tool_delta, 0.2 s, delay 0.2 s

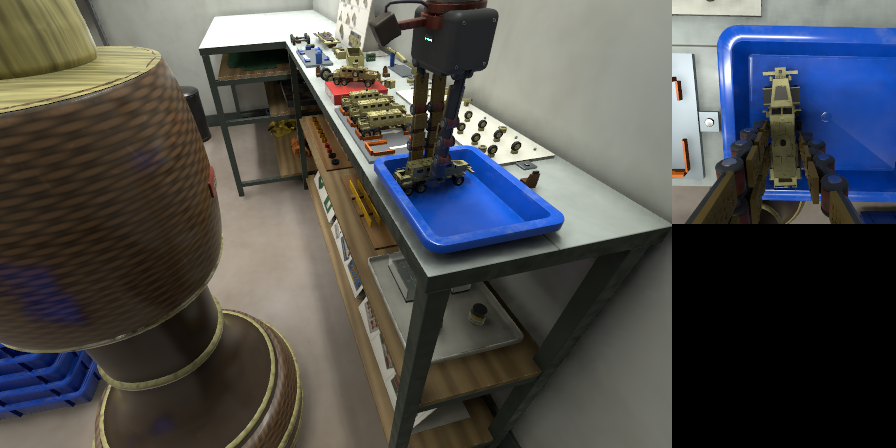R 126 222 422, 0 100 0, 28 0 -96, 29. Base. Camera 1052, -2 62 78, 100 4 0

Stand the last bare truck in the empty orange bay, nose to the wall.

R500500501500500500489 B500500500
